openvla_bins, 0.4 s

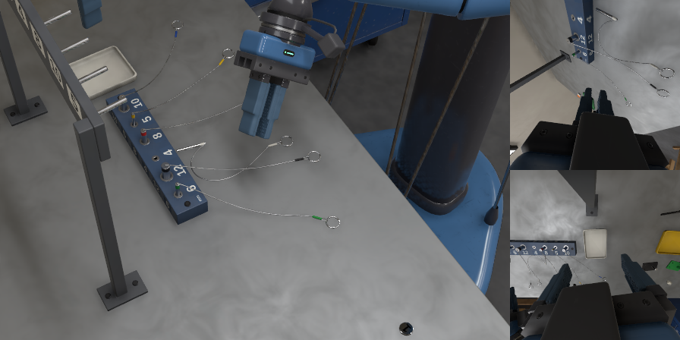R -260 -243 1196, -2 59 80, -66 -61 44, 94. L 1 -58 1156, -27 95 13, 78 14 61, 14. Camera 1000, 2 -59 -80

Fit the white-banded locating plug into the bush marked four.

128 128 128 128 128 128 255 123 117 157 84 200 183 38
